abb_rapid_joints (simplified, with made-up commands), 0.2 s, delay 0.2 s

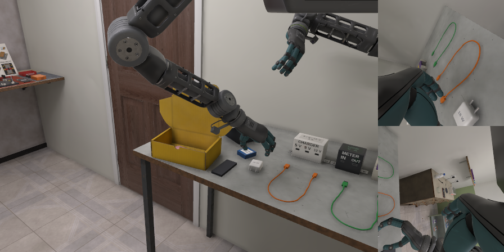R joints 27 27 -53 117 -89 93 63, 259 22 356, -3 59 -81, -100 4 6, 96, tips 15 -12 123, 21 106 124, 4 106 125, -13 107 122. L joints 5 52 -73 108 65 -20 -99, 207 93 86, 43 -25 -87, 50 86 0, 62, tips 15 -9 125, 21 -85 126, 4 -86 125, -12 -86 122. Torso joints 672. Base. Camera -682 371 539, 93 -4 -37, -5 -100 0
T_ROB_R: MoveAbsJ [27.2,27.4,-52.8,117.3,-88.7,93.3,63.4], v10, fine, tool0;
T_ROB_R: g_MoveTo 96.0;
T_ROB_R: Set_thumb [14.9,-12.0,123.1];
T_ROB_R: Set_index [21.1,105.7,124.2];
T_ROB_R: Set_middle [3.9,106.4,125.3];
T_ROB_R: Set_ring [-12.5,106.7,121.6];
T_ROB_L: MoveAbsJ [5.2,52.4,-73.2,107.6,65.0,-19.7,-98.8], v10, fine, tool0;
T_ROB_L: g_MoveTo 61.8;
T_ROB_L: Set_thumb [15.0,-8.6,124.5];
T_ROB_L: Set_index [20.8,-85.2,125.8];
T_ROB_L: Set_middle [4.2,-85.6,125.1];
T_ROB_L: Set_ring [-12.4,-86.3,121.9];
Set_torso [672.4];
Set_base [0.0,0.0,0.0];

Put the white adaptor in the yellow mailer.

T_ROB_R: Set_ring [-12.6,106.7,121.6];
T_ROB_L: MoveAbsJ [9.5,45.6,-78.2,94.8,80.0,-15.8,-113.6], v300, fine, tool0;
T_ROB_L: g_MoveTo 62.3;
T_ROB_L: Set_thumb [15.2,-8.7,124.5];
T_ROB_L: Set_index [20.7,-85.4,125.8];
T_ROB_L: Set_middle [4.2,-85.1,125.3];
T_ROB_L: Set_ring [-12.4,-86.1,121.9];
Set_base [-0.1,-0.2,0.0];
